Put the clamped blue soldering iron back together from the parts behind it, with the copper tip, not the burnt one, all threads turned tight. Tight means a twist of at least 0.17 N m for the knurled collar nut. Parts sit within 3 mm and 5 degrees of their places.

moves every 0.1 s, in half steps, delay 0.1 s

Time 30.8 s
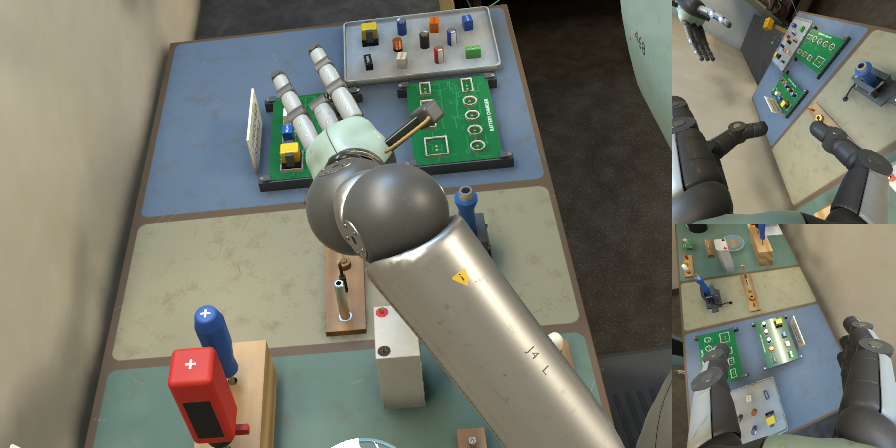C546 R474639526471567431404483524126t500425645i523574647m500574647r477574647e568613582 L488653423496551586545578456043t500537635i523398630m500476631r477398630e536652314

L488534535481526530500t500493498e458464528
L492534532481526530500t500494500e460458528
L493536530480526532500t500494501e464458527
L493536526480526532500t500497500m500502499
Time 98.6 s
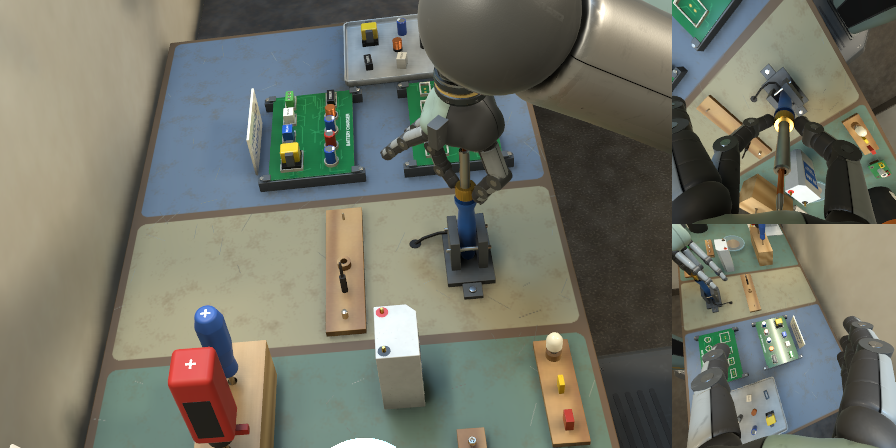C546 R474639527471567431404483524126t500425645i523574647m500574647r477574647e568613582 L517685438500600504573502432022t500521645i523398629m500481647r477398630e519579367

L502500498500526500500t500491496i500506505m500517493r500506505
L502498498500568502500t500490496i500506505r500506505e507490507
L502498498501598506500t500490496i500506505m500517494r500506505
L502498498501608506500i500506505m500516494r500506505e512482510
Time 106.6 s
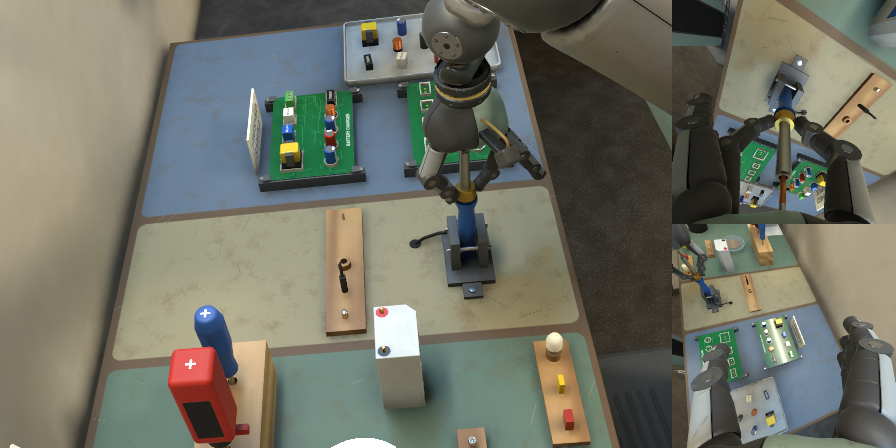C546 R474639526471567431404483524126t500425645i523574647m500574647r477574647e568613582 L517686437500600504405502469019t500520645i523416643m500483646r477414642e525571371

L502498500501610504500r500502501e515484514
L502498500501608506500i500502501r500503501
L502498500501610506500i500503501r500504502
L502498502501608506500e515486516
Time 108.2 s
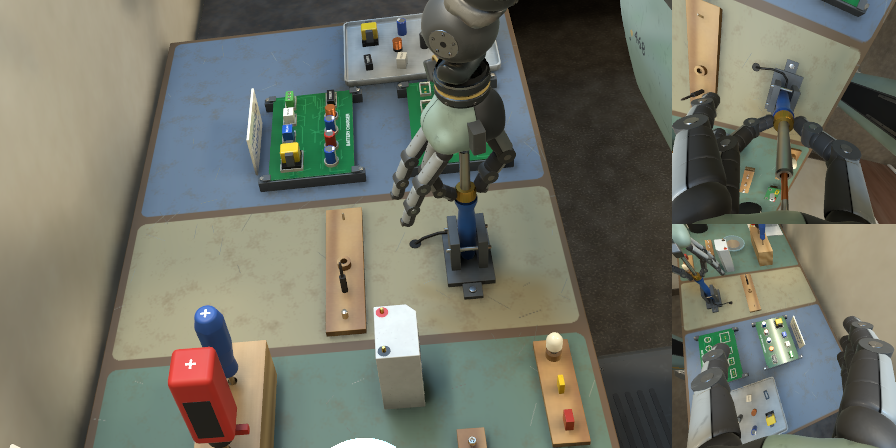C546 R474639526471567431404483524126t500425645i523574647m500574647r477574647e568613582 L517686437500600503599499515019t500519645i523422645m500482646r477421645e539558384

L502500500500540500500t500501500
L502498498500510500500t500501500m500500499r500501500
Lt500502500m500500499
Lt500505500m500496500
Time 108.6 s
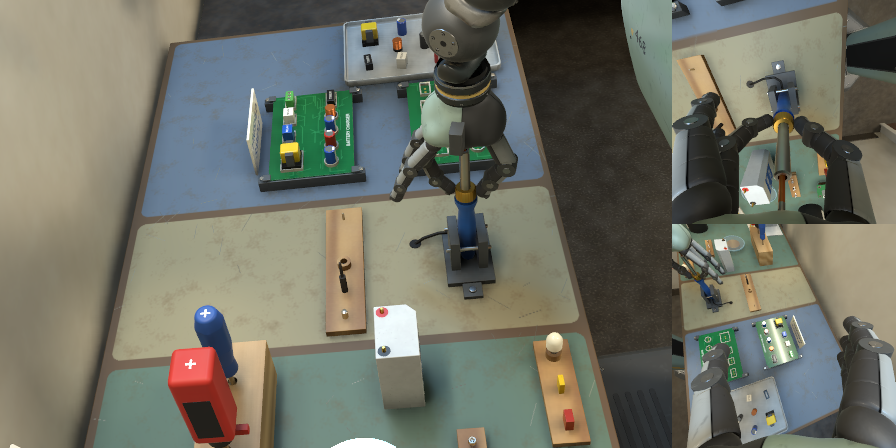C546 R474639527471567431404483524126t500425645i523574647m500574647r477574647e568613582 L517686438500600504597500476023t500521645i523422645m500480647r477420645e541557386

Lt500504500m500496500
Li500495498m500497500r500495498
L502500500500492500500i500486492m500499500r500487493
L502500498502456498500i500486492r500486492
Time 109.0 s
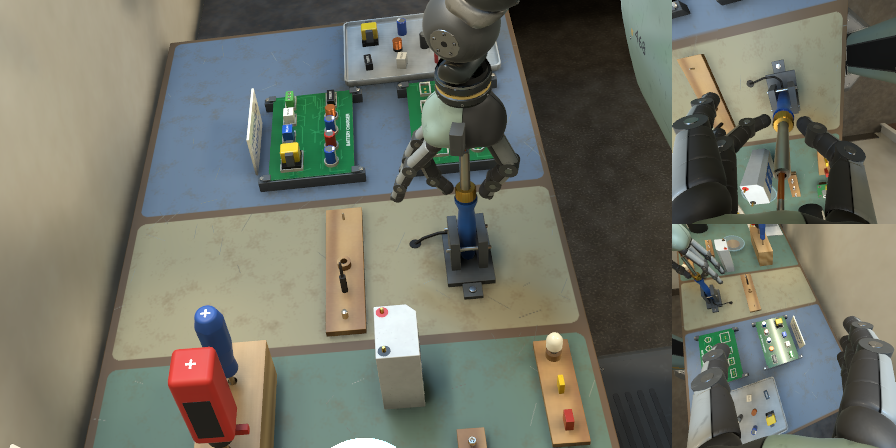C546 R474639527471567431404483524126t500425645i523574647m500574647r477574647e568613582 L517686438500600504597501476030t500524645i523421645m500477647r477420644e541557385

L502500498501418496500i500487491r500488492e486510488
L502498498499402496500i500488491r500490492
L502498500499398496500i500490492r500491493
L504498499501398496500r500493494e481512485
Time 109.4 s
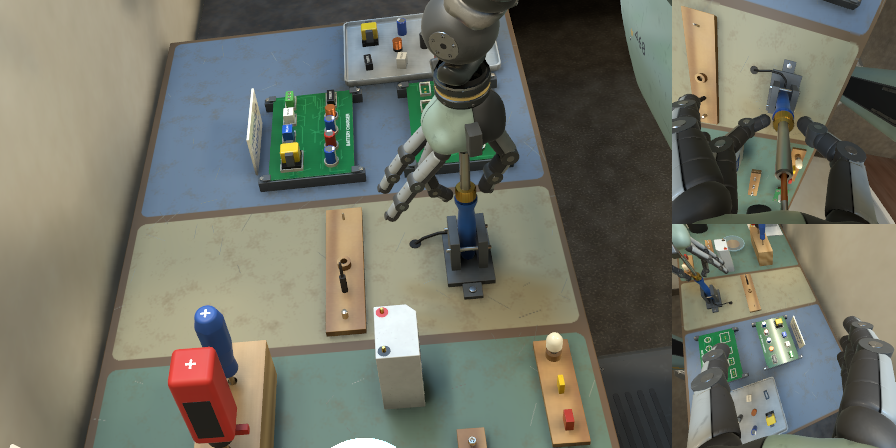C546 R474639526471567431404483524126t500425645i523574647m500574647r477574647e568613582 L517686437500600504596499526031t500525645i523405635m500476647r477405635e539558383

L504500497501398496500
L502500498499398494500r500499499
L502498498499398494500i500499499r500496497e484514491
L502498500499396496500r500496496
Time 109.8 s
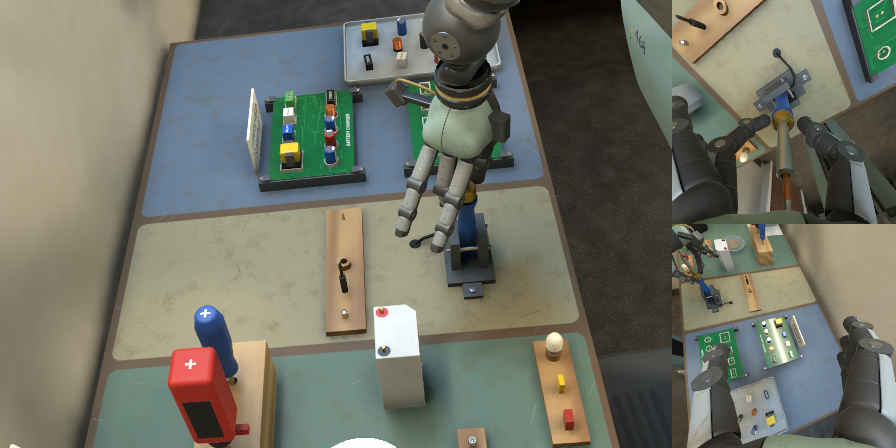C546 R474639527471567431404483524126t500425645i523574647m500574647r477574647e568613582 L517686438501600504551496586031t500525645i523398630m500476647r477401632e535561379

L504498499499396496500r500498498
L502498498499396496500e486514488
L502500498499398496500
L502500500499398496500e484514493
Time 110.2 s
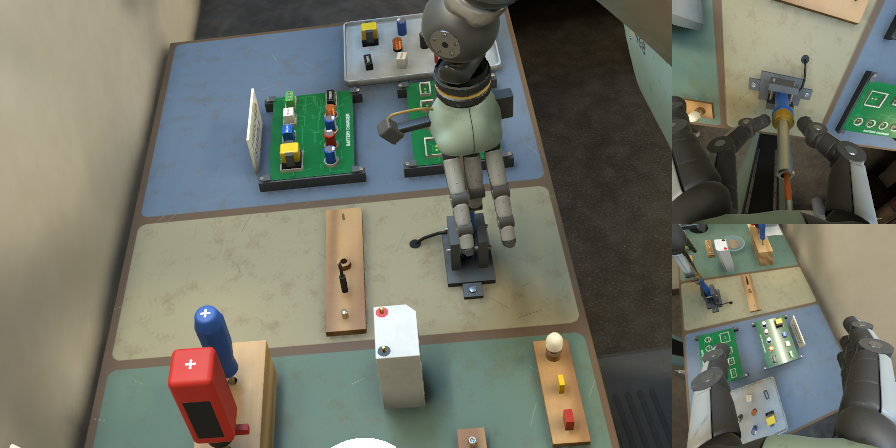C546 R474639527471567431404483524126t500425645i523574647m500574647r477574647e568613582 L517686438501600504475497597031t500525645i523398629m500476647r477397629e532564376

L502500500501396496500
L502498498501398496500e486514490
L503498495499398496500
L502498498499398496500
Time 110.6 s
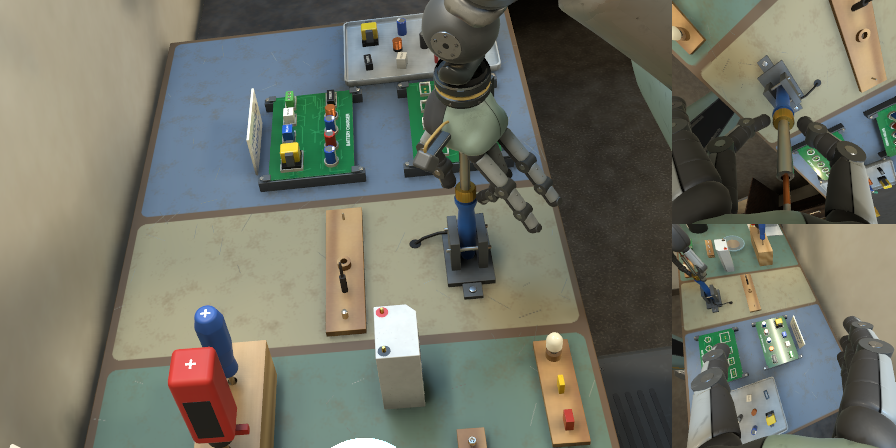C546 R474639527471567431404483524126t500425645i523574647m500574647r477574647e568613582 L517686438501600504415498553031t500525645i523398629m500476647r477397629e528567374

L502500500499398496500e484516493
L502500498501396494500
L502498498501398496500e488514492
L502498498499396496500
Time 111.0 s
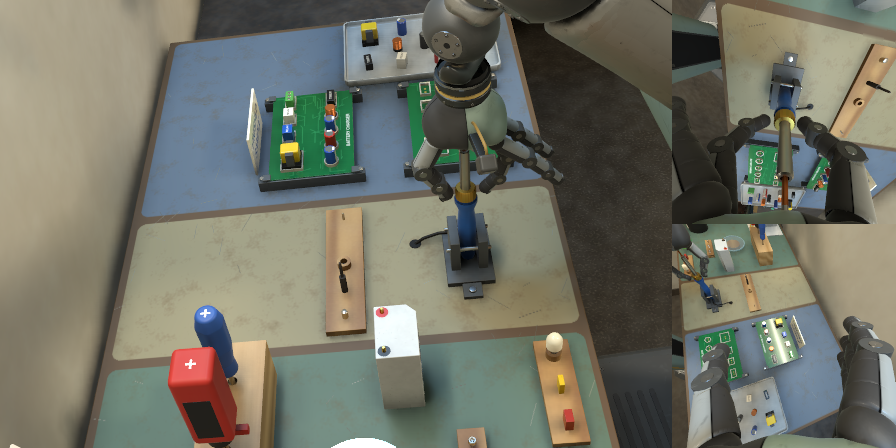C546 R474639527471567431404483524126t500425645i523574647m500574647r477574647e568613582 L517686438501600504402501478031t500525645i523398629m500476647r477397629e525571371

L504498499499398494500e487514498
L504500499501400494500
L502500498499398496500t500498500m500502500
L502498498499396496500t500495500m500505500e489514496
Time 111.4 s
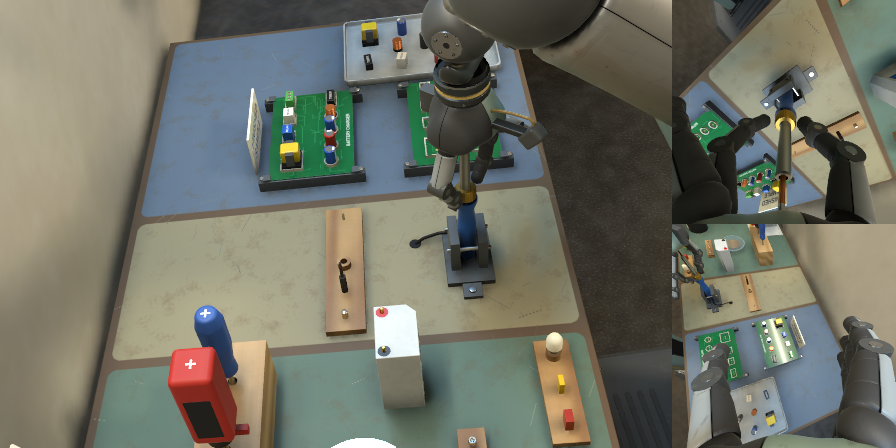C546 R474639527471567431404483524126t500425645i523574647m500574647r477574647e568613582 L517686438501600504445504416031t500525645i523398629m500476647r477397629e523574369

L502498498499404496500t500495500m500505500
L502498498500440498500t500495500m500505500
L502498500502480500500t500499500m500505500
Lt500499499m500502499
